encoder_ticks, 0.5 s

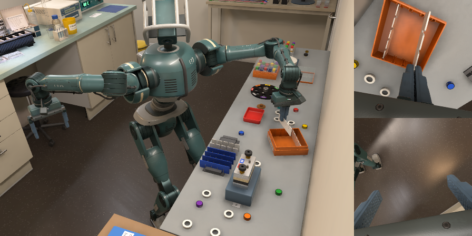R joints 121 27 69 110 62 86 40, 57 -590 192, 0 0 -100, 0 -100 0, 110. L joints 104 44 -99 86 101 -92 14, 515 248 130, -1 -1 -100, -46 -89 1, 1. Torso joints 344. Base. Camera 1226 -757 915, -70 46 -55, 57 82 -5
3425,2350,2838,3297,2758,3022,2499,110,3236,2554,923,3029,3194,1000,2207,1,344,0,0,2048

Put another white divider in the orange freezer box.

3425,2351,2837,3297,2758,3023,2499,110,3203,2560,894,2963,3174,1044,2026,0,344,0,0,2048
